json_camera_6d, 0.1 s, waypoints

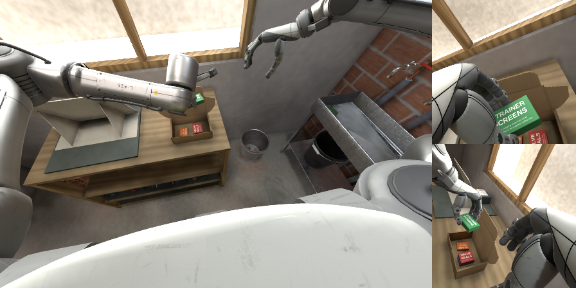R 147 -261 503, -25 63 74, -83 -53 17, 65, tips 12 11 134, 25 91 136, 7 92 136, -11 92 132. L -101 -185 600, 12 42 90, 49 76 -42, 40, tips 14 -21 134, 25 -77 136, 6 -77 135, -11 -78 131. Base. Head -11 58. Camera 1464, 0 -53 -85
{"right": {"position": [0.147, -0.261, 0.503], "rotation": [-0.495, 0.569, -0.657, -0.831, -0.531, 0.166], "gripper": 0.065, "thumb": [0.012, 0.011, 0.134], "index": [0.025, 0.091, 0.136], "middle": [0.007, 0.092, 0.136], "ring": [-0.011, 0.092, 0.132]}, "left": {"position": [-0.101, -0.185, 0.600], "rotation": [0.863, -0.491, 0.119, 0.492, 0.763, -0.420], "gripper": 0.040, "thumb": [0.014, -0.021, 0.134], "index": [0.025, -0.077, 0.136], "middle": [0.006, -0.077, 0.135], "ring": [-0.011, -0.078, 0.131]}, "base": [0.000, 0.000, 0.000], "head": [-0.191, 1.012]}

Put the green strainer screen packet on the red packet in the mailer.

{"right": {"position": [0.147, -0.249, 0.522], "rotation": [-0.496, 0.573, -0.653, -0.831, -0.531, 0.166], "gripper": 0.065, "thumb": [0.012, 0.011, 0.134], "index": [0.025, 0.092, 0.136], "middle": [0.007, 0.092, 0.136], "ring": [-0.011, 0.092, 0.132]}, "left": {"position": [-0.100, -0.174, 0.619], "rotation": [0.866, -0.486, 0.117, 0.486, 0.763, -0.426], "gripper": 0.025, "thumb": [0.013, -0.034, 0.132], "index": [0.024, -0.069, 0.134], "middle": [0.006, -0.074, 0.134], "ring": [-0.011, -0.076, 0.131]}, "base": [0.000, 0.000, 0.000], "head": [-0.187, 1.009]}
